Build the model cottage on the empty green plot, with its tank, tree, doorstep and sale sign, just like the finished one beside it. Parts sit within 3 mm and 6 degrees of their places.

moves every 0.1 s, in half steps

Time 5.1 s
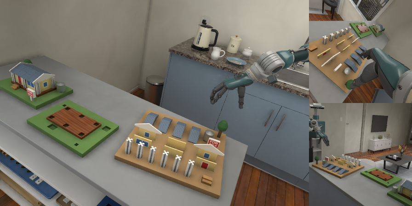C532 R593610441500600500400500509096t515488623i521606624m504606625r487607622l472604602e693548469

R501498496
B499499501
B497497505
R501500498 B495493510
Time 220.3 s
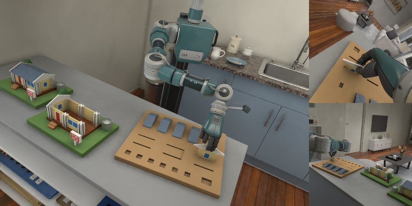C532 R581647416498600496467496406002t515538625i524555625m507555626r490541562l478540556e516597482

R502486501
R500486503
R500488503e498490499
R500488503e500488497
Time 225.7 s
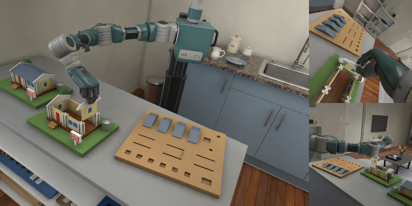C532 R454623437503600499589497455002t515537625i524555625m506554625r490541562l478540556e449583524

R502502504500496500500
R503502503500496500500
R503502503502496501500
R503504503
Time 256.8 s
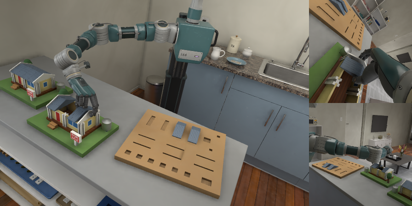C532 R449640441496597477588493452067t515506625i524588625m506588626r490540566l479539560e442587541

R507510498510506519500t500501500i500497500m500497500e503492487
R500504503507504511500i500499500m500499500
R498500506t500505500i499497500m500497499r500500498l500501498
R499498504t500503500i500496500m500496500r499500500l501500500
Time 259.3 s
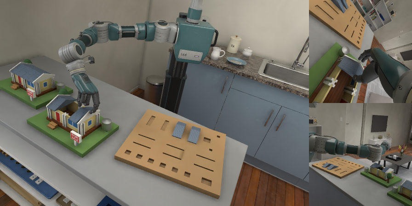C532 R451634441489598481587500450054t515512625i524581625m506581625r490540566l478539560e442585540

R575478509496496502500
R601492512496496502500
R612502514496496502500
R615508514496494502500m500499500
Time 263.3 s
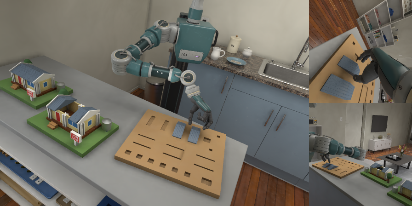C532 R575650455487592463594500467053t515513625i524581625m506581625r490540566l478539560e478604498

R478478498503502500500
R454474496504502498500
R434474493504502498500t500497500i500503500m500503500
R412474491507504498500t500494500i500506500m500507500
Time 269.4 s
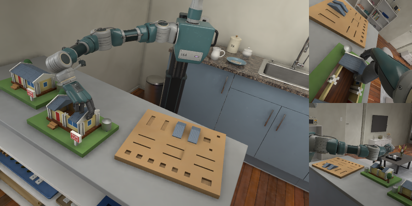C532 R447641439500600500587500450052t515514624i523581625m506581625r490540565l479539559e449589525

Rt499500500i500499500
R503498503t500507500i500497500m500497500r500500499l501500499
R507498501r500500497l501500497
Rt500506500i500496500
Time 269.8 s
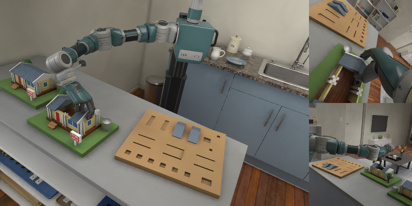C532 R447641439500600500587500450047t515518625i524580626m506580625r490540564l479539558e449589525

R507498501t500506499i500495499m500496499r500500497l500500497
Rt500497500i500497500m500497500r500500502l500500502
Rr500500502
Rt500497500i500498500m500498500r500500502
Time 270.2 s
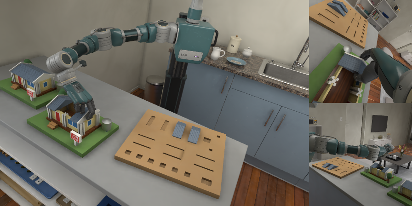C532 R448641439500600500587500450047t515516625i524578626m506578625r490540565l479539559e449589525

Ri500498500m500498500r500500502l500500501
Rl500500501
Rt500501500
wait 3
Rt500502500
hold
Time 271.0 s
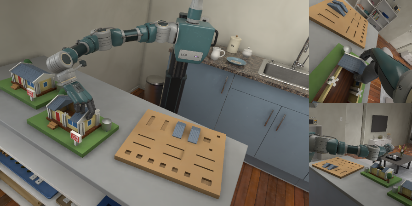C532 R448641439500600500587500450047t515515625i524577626m506577625r490540566l478539560e449589525

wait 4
Ri500499499
Rt501502499
hold
hold
R503498503t500497500i500503500m500503499
R504500501i500504500m500504499
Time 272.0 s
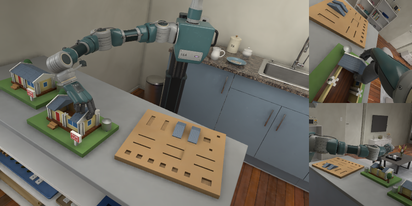C532 R448641439500600500587500450048t515516624i524578625m506578625r490540566l478539560e449589525

R508500499t500497501
R510498498m500502501
Ri500500501
hold
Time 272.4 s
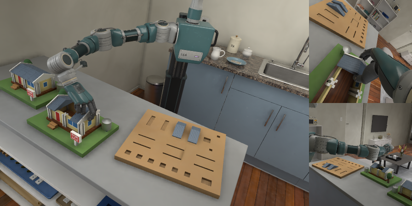C532 R449642438500600500587500450055t515512625i524581625m506582625r490540566l478539560e449589525

hold
R501496506m500499500
R498496506
R499490504
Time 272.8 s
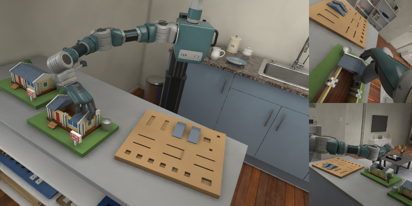C532 R448641438500600500587500450054t515512625i524581626m506581626r490540566l478539560e449589525

R502484504
R503482503
R503480503
R507468503
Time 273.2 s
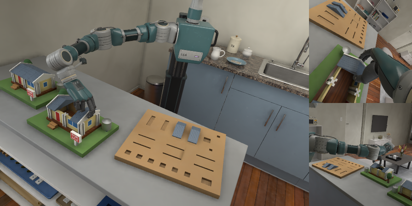C532 R448639438500600500587500450054t515512625i524581626m506581626r490540566l478539560e449588525

R517456504
R551462508496498502500e488482521
R582480513492496504500
R606498519492496504500
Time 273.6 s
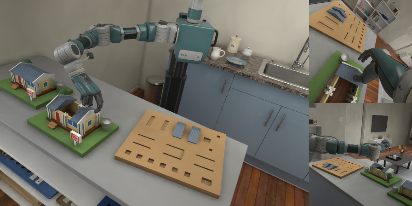C532 R457631439498600497587500452054t515512625i524581626m506581626r490540566l478539560e446585530

R614508518492496504500
R617512515492496504500
R617514515491494505500
R617514518489494504500
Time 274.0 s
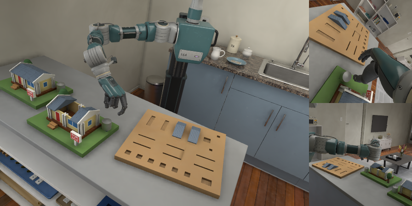C532 R481634443495599491589501454054t515512625i524581626m506581626r490540566l478539560e444586535

R617514518490494502500
R615512517492496504500e506504487
R615512517491496505500e511502473
R615512517489496504500e514508470
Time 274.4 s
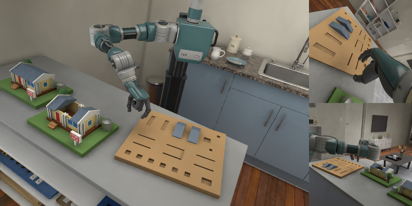C532 R505637446492598484590501457054t515512625i524581626m506581626r490540566l478539560e446587531

R617514518490494502500e519510461
R617514518490494502500e524512455
R615512517489494504500
R615512517491496505500
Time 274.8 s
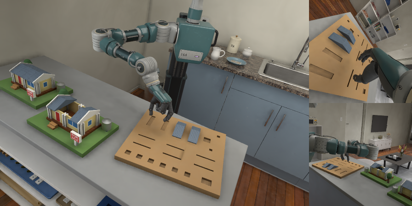C532 R530640449490597476592500461054t515512625i524581626m506581626r490540566l478539560e451590522

R616514519492496504500
R616514519490496502500
R614514518489494504500
R615514517489494504500
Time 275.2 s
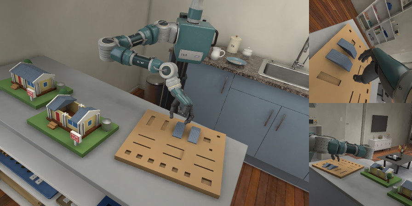C532 R554643452488595470593500464054t515512625i524581626m506581626r490540566l478539560e462596508

R613516517490496502500
R594518514492496504500e565524452
R568520511
R538520507496498502500
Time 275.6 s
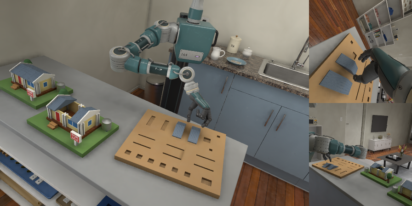C532 R573647455487592464594501467054t515512625i524581626m506581626r490540566l478539560e477601498

R513518506
R503514503
R502508501
R503504503
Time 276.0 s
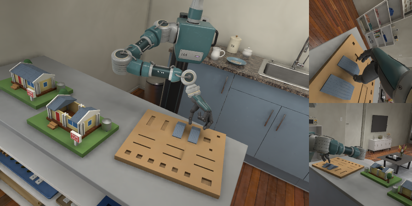C532 R575650455487592463594500467054t515512625i524581626m506581626r490540566l478539560e478604497

hold
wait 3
R502500501
R500500500
hold
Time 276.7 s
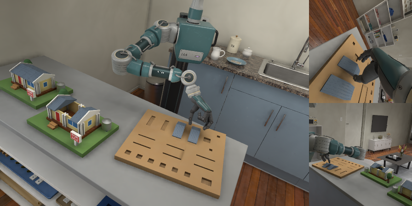C532 R575650455487592463594500467054t515512625i524581626m506581626r490540566l478539560e478604497

hold
hold
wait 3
R502514504
R500528503
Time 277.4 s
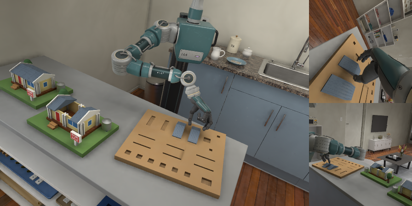C532 R575652455487592463594500467054t515512625i524581626m506581626r490540566l478539560e478604498

R500532503
R502526501t500502500i500497500m500497500
R503518503t500505500i500495500m500495500
R503510503i500495500m500494500
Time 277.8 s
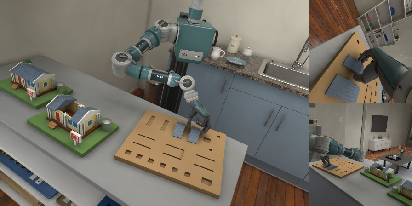C532 R575657455487592463594500467047t515515625i524577626m506577626r490540566l478539560e478608499

Rt500505500i500494500m500494500
Rt500505500i500494500m500494500
R502500501i500494500m500494500
Rt500503499i500498499m500498499
R502498501t500506499i499497499m500498499r500500498l500500498
